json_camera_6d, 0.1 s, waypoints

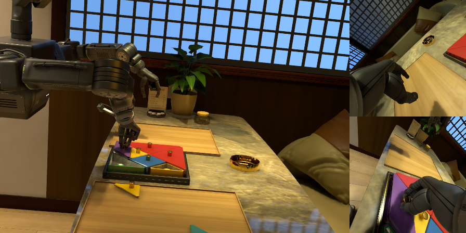R -185 103 1537, -21 96 21, 43 -11 90, 8, tips 13 28 104, 20 49 105, 5 48 105, -8 36 47, -18 35 43. L -101 -90 1789, 0 97 23, -100 1 -2, 25, tips 12 -13 104, 13 -66 105, 5 -37 62, -8 -34 55, -18 -33 50. Base. Camera 539, 10 -97 -23
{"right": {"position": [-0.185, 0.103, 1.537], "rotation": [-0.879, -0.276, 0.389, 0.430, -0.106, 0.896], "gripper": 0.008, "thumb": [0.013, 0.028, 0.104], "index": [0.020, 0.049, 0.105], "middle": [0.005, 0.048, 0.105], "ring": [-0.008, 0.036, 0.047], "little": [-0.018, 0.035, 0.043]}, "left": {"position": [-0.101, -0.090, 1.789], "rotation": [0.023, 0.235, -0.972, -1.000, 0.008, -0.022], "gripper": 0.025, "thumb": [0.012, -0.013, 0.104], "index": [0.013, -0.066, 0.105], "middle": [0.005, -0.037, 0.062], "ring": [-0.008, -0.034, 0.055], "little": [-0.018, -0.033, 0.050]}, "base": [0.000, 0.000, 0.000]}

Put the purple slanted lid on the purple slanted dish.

{"right": {"position": [-0.186, 0.106, 1.537], "rotation": [-0.886, -0.242, 0.395, 0.437, -0.155, 0.886], "gripper": 0.000, "thumb": [0.012, 0.040, 0.100], "index": [0.019, 0.044, 0.103], "middle": [0.005, 0.040, 0.102], "ring": [-0.009, 0.035, 0.047], "little": [-0.018, 0.035, 0.043]}, "left": {"position": [-0.100, -0.090, 1.789], "rotation": [0.023, 0.236, -0.971, -1.000, 0.008, -0.022], "gripper": 0.025, "thumb": [0.013, -0.014, 0.104], "index": [0.013, -0.066, 0.105], "middle": [0.005, -0.037, 0.062], "ring": [-0.008, -0.034, 0.055], "little": [-0.018, -0.033, 0.050]}, "base": [0.000, -0.001, 0.000]}
